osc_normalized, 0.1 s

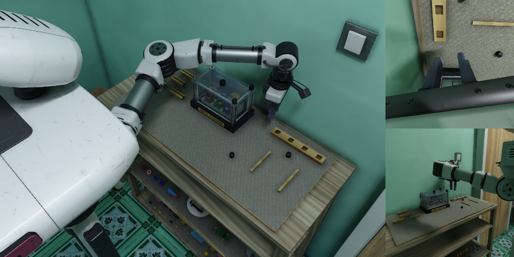R 790 -135 136, -1 2 -100, -97 -26 0, 30. Base. Camera 65 -507 946, 45 48 -75, 70 -72 -4

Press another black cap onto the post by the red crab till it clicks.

[-0.034, -0.137, -0.089, 0.000, 0.000, 0.000, 0.46, 0.000, 0.000, 0.000]
